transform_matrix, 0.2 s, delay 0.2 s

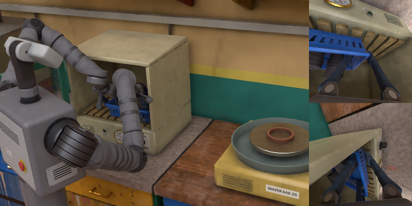R 558 134 179, 45 21 -87, -81 -31 -50, 28. L 523 327 179, 46 39 -80, -51 85 12, 42. Camera -501 -1396 1112, 53 73 -43, 78 -62 -8
right matrix: 0.374 -0.810 0.452 0.558 -0.927 -0.311 0.210 0.134 -0.029 -0.497 -0.867 0.179; gripper: 0.028
left matrix: -0.727 -0.513 0.457 0.523 -0.357 0.850 0.386 0.327 -0.586 0.118 -0.801 0.179; gripper: 0.042

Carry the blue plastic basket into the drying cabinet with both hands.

right matrix: 0.366 -0.804 0.469 0.543 -0.930 -0.301 0.210 0.127 -0.028 -0.513 -0.858 0.213
left matrix: -0.729 -0.532 0.432 0.509 -0.346 0.830 0.437 0.317 -0.591 0.169 -0.789 0.209
